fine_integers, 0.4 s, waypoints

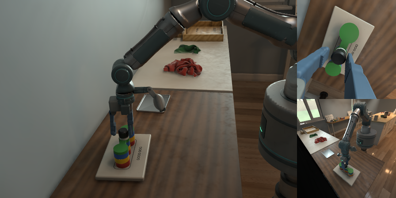R 654 268 125, 0 0 -100, -93 -37 0, 48. Base. Camera 233 1086 725, 33 -83 -45, -94 -35 -6
65447,26805,12515,-25976,17649,-42,4814,0,0,0

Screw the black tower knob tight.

66029,26304,12497,-28635,12875,8,4813,-1,-4,-2
